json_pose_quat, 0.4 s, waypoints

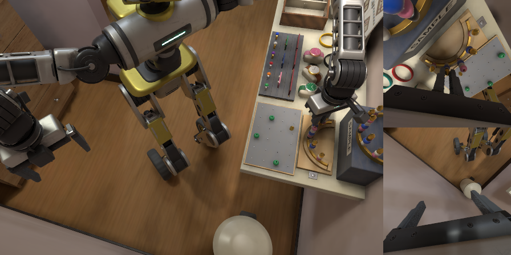R 252 -392 272, 0 0 -100, 0 100 0, 110. L 472 246 83, 0 -1 -100, -29 -96 1, 12. Base. Camera 627 -238 812, -43 20 -88, 56 82 -9
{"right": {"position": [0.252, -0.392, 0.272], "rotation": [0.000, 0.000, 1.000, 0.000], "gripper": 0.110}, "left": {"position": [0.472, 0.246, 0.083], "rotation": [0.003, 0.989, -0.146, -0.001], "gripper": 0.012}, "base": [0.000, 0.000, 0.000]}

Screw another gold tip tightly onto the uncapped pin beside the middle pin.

{"left": {"rotation": [0.001, 0.853, -0.522, -0.001], "gripper": 0.000}}
